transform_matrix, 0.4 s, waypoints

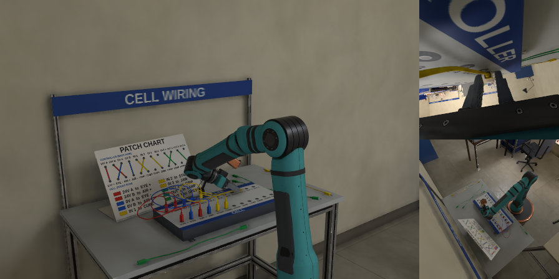R 597 -183 62, -22 -81 -55, 96 -26 0, 23. Camera -680 878 694, 79 -57 -24, -59 -81 -2
matrix: 0.147 0.965 -0.217 0.597 0.529 -0.262 -0.807 -0.183 -0.836 0.004 -0.549 0.062; gripper: 0.023

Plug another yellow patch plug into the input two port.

matrix: 0.145 0.965 -0.217 0.597 0.531 -0.261 -0.806 -0.183 -0.835 0.001 -0.551 0.061; gripper: 0.000
